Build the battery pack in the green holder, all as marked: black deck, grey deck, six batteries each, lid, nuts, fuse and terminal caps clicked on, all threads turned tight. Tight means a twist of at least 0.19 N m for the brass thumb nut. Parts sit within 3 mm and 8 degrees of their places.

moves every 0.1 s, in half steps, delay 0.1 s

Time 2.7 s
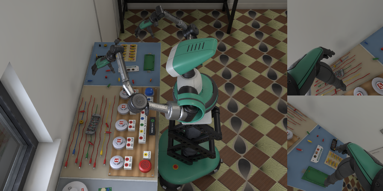C550 R491815650501600500400501510096t515488623i521606624m504606625r487607622l472604602e574822670 L428807560500600501600501490096t515512623i521394624m504394625r487393622l472396602e481795485

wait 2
R500500498
R497500495500498500500
R493500489500494500500
R490502486500492500500
R488502484500492500500e486502501 Le498500500
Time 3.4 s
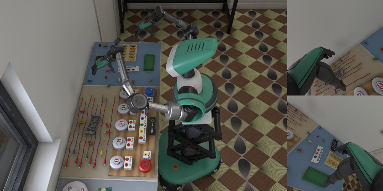C550 R490815649501600500400501508096t515488623i521606624m504606625r487607622l472604602e573822671 L427807560500600500600501490096t515512623i521394624m504394625r487393622l472396602e481795485

R487502480500490500500e484502500
R486500477500488500500e482496500
R485500473502486501500e484494500
R485502473502486500500e484494500
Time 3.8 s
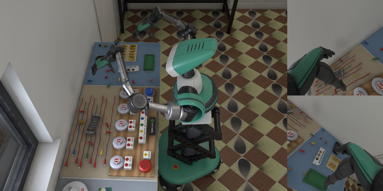C550 R487815645501600501400501501096t515488623i521606624m504606625r487607622l472604602e570821671 L427807560499600500600501490096t515512623i521394624m504394625r487393622l472396602e481795485

R483502471502486500500e482490500
R482500469504484499500
R484500469506484499500
R487500470506486501500
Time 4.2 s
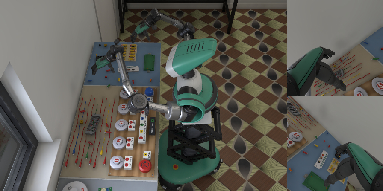C550 R484816639501600503401502490096t515488623i521606624m504606625r487607622l472604602e566819671 L427808560500600500600500490096t515512623i521394624m504394625r487393622l472396602e481796486

R487502470506486501500
R490502474506486499500
R490500478508486498500e489478498
R492500483508488498500e491480498
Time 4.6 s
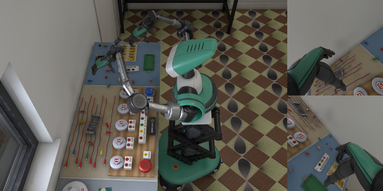C550 R481816633502600508402503479096t515488623i521606624m504606625r487607622l472604602e563815671 L428807560499600500600501490096t515512623i521394624m504394625r487393622l472396602e481795486

R495502487508492498500e493484498
R499504494508494498500e493490498
R500502500508494498500e498494499
R503504505508496498500e500498498
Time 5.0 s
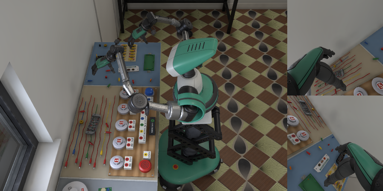C550 R480817631502599514404506473096t515488623i521606624m504606625r487607622l472604602e561811671 L428807560500600500600501490096t515512623i521394624m504394625r487393622l472396602e481795485

R505504511506498499500e504504499
R509504518504502499500e506510501 L502498500
R510504522e508516500
R512506526502504500500e510520500
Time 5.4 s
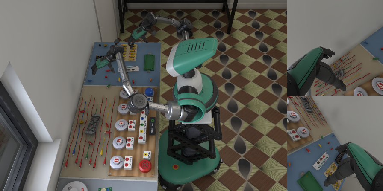C550 R481818633503598518404508472096t515488623i521606624m504606625r487607622l472604602e562812671 L427807560500600500600500490096t515512623i521394624m504394625r487393622l472396602e481795485

R513506528500506500500e511526502
R513508530498506500500
R515510529496506501500
R517508529494506501500
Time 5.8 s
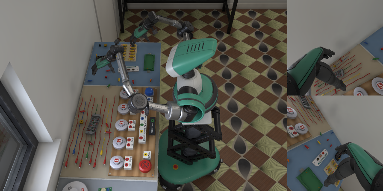C550 R483819639504598518403508475096t515488623i521606624m504606625r487607622l472604602e564817672 L428808560500600500600500490096t515512623i521394624m504394625r487393622l472396602e481796486

R517510529492506502500
R515512527492506502500
R514512523492506502500
R513512520492504502500
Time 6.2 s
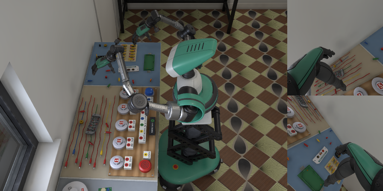C550 R487822645503599513402506479096t515488623i521606624m504606625r487607622l472604602e568824671 L428807560499600501600501490096t515512623i521394624m504394625r487393622l472396602e481795486

R512512518490504502500
R512512516490504502500
R509512512492504502500
R507510511492502502500
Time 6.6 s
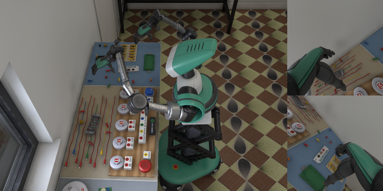C550 R489824649502600506402503482096t515488623i521606624m504606625r487607622l472604602e572830670 L428807560500600501600500490096t515512623i521394624m504394625r487393622l472396602e481795486

R506508507494502501500
R505506505495502503500
R503504503
R502502501498500500500
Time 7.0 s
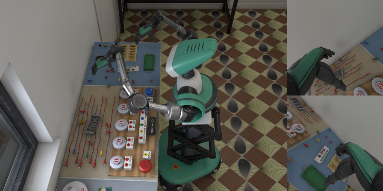C550 R490826650500600501401500484096t515488623i521606624m504606625r487607622l472604602e574834669 L428807560500600500600500490096t515512623i521394624m504394625r487393622l472396602e481795486

hold
R500500500
hold
hold
hold
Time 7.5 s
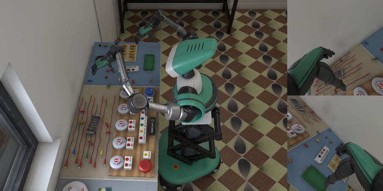C550 R490827650500600500401500484096t515488623i521606624m504606625r487607622l472604602e574835669 L428807560500600500600501490096t515512623i521394624m504394625r487393622l472396602e481795486

hold
hold
R502500500
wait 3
R500500498
R499500496
R497498495500498500500
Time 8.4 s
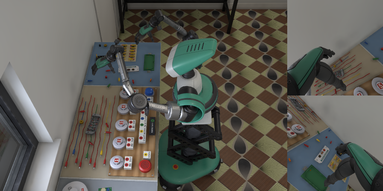C550 R490827650500600500401500484096t515488623i521606624m504606625r487607622l472604602e574835669 L428807560500600500600501490096t515512623i521394624m504394625r487393622l472396602e481795486

R493498489500496500500
R490496484500494502500e484498502
R487496479500492502500e480500503
R484494475500490502500e476496504
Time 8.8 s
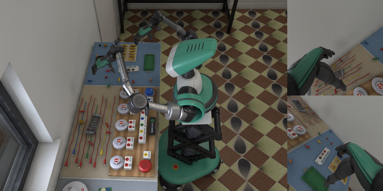C550 R489826648499600500402499480096t515488623i521606624m504606625r487607622l472604602e573834669 L428807560499600500600501490096t515512623i521394624m504394625r487393622l472396602e481795486

R483494471502488501500e479490505
R480490470502488501500e477486506
R482490467502488501500e479482505
R481490465502488501500e474482504
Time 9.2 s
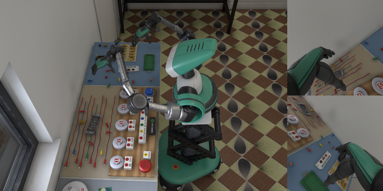C550 R485825642499600502404499472096t515488623i521606624m504606625r487607622l472604602e568832670 L428807560500600500600501490096t515512623i521394624m504394625r487393622l472396602e481795486

R483492463504488501500e474482504
R485488464506488501500e474476504
R488488468508490500500e483472504
R489490472508492500500e486470503
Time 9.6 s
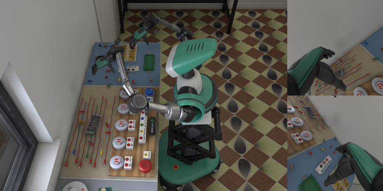C550 R482823634498600506407500464096t515488623i521606624m504606625r487607622l472604602e563828671 L428807560500600500600501490096t515512623i521394624m504394625r487393622l472396602e481795486

R492490475508492500500e490470502
R493492481508494498500e492470502
R497490486508496498500e500464502
R498494492506500499500e509468502
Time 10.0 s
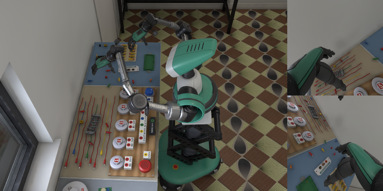C550 R480821630499599512409504460096t515488623i521606624m504606625r487607622l472604602e561821672 L428807560499600500600501490096t515512623i521394624m504394625r487393622l472396602e481795486

R502494500506502499500e514470499
R506496507506504499500e516472500
R507498513504506499500e522478499
R507494519502508501500e528480497
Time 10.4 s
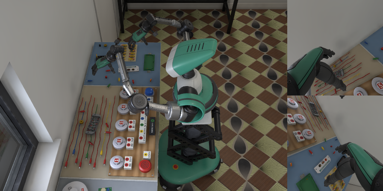C550 R481820631500599516408507461096t515488623i521606624m504606625r487607622l472604602e563814671 L428807560500600500600500490096t515512623i521394624m504394625r487393622l472396602e481796486

R511498522502510500500e528482495
R514502525500510500500e532488494
R515502527498510500500e536496495
R515502527494512501500e538500495
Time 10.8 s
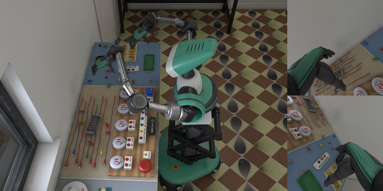C550 R483820636501599517406507468096t515488623i521606624m504606625r487607622l472604602e569810671 L428807560500600501600500490096t515512623i521394624m504394625r487393622l472396602e481795486

R515504527494512499500e532500494
R515506527492510500500e532506494
R514508525492510502500e532512494
R513506521492510502500e528514495
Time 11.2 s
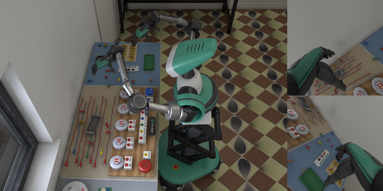C550 R486821641502599511403505475096t515488623i521606624m504606625r487607622l472604602e577810669 L428807560500600501600500490096t515512623i521394624m504394625r487393622l472396602e481795486

R512508518492508502500e519514495
R512508516490506502500e519516495
R510506514490506502500e517516496
R507506511492506502500e514514497
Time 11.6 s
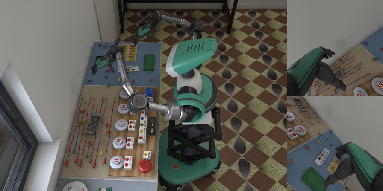C550 R488823645501600505402502480096t515488623i521606624m504606625r487607622l472604602e582814668 L428807560500600501600501490096t515512623i521394624m504394625r487393622l472396602e481795485

R506506507494504501500e510514498
R505504505496502501500
R503502503
R502502501498502500500
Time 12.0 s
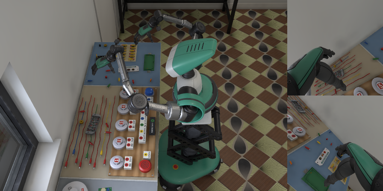C550 R489824646500600501401500483096t515488623i521606624m504606625r487607622l472604602e585816668 L428807560500600500600501490096t515512623i521394624m504394625r487393622l472396602e481795486

R500500500
hold
hold
hold
hold
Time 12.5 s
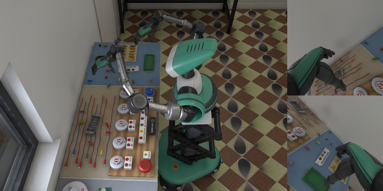C550 R489824646500600500401500484096t515488623i521606624m504606625r487607622l472604602e585816668 L428807560500600500600501490096t515512623i521394624m504394625r487393622l472396602e481795486

hold
R500498500
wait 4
Ri501500500m501500500r500484501l500495502
Ri502500500r500456492l502471507
Rm502500500r502438465l506442491
Ri502500500r503451448l507441464
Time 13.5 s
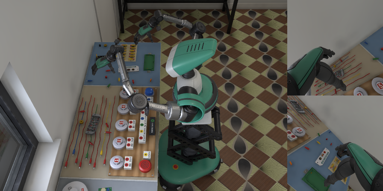C550 R489824646500600500401500484096t515488623i522605624m505606625r487588622l472595606e585816668 L428807560500600500600501490096t515512623i521394624m504394625r487393622l472396602e481795486

Rr503477457l505466455
Rr501496479l501492467
Rl500501486
Rr500501495l500500494 L501500498
